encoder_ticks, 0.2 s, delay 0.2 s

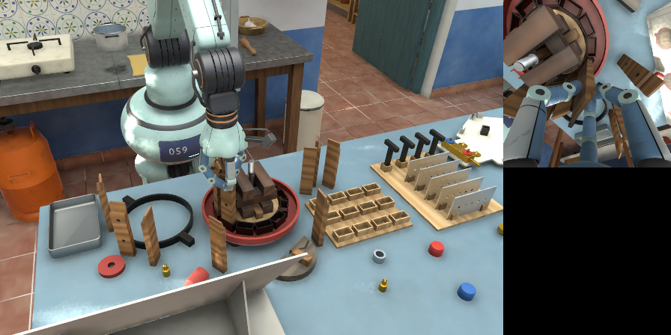R joints -1 22 98 1 53 60, 491 10 161, -1 2 -100, 50 -87 -2, 7, tips 0 -16 145, 5 8 142, -5 8 142. Torso joints 280. Base. Camera 1129 -180 687, -75 29 -59, 36 93 1
2041,2300,3158,2061,2651,2730,7,0,-16,145,5,8,142,-5,8,142,280,0,0,2048

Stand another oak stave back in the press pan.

2042,2309,3165,2062,2635,2729,28,0,15,124,-22,-13,114,20,-12,116,280,0,0,2048
